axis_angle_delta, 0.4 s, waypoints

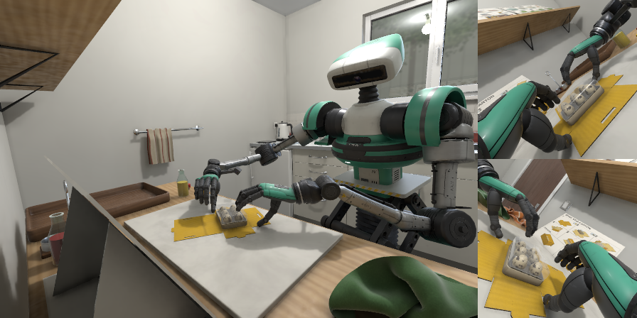R 632 -149 901, 32 57 -75, 36 66 66, 61, tips 13 9 124, 21 84 125, 4 84 125, -12 85 122, -27 87 109. L 568 -15 900, 57 -34 -75, -58 48 -66, 60, tips 14 -10 124, 21 -84 125, 4 -85 125, -12 -85 122, -27 -87 109. Base. Camera 877 510 1162, -46 -87 -16, -88 48 -5

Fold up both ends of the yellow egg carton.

right position: 0.4 1.7 -0.3; rotation: 0.04 0.16 0.99 2.8; gripper: 6.7; thumb: 0.4 -0.7 0.1; index: 0.0 0.0 0.0; middle: 0.0 0.0 -0.1; ring: 0.0 0.0 0.0; little: 0.0 0.0 0.0
left position: -4.7 -2.2 -0.2; rotation: -0.71 0.60 0.38 2.8; gripper: 6.5; thumb: 0.4 0.6 0.0; index: 0.0 0.1 0.0; middle: 0.0 0.0 0.0; ring: 0.0 0.0 0.0
base: 0.0 0.0 0.0
